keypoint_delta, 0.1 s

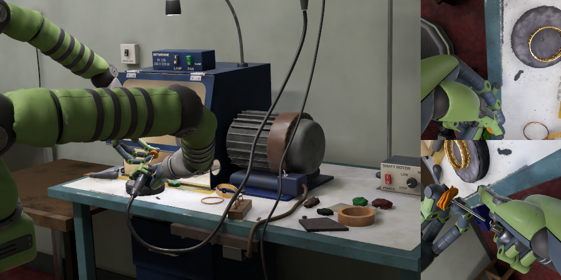R -262 442 1845, -95 -21 25, -7 87 48, 0, tips 73 112 91, 22 34 57, 5 35 55. L -183 421 1909, 81 56 -17, 58 -81 8, 3, tips 15 -29 147, 23 -41 143, 6 -53 143. Camera 565, -1 20 98, 100 4 0

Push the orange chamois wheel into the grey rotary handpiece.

R500502500502490498501490498t501500500i500508499m500502499 L500500500497504500503496500t500498500i500501499m500501500
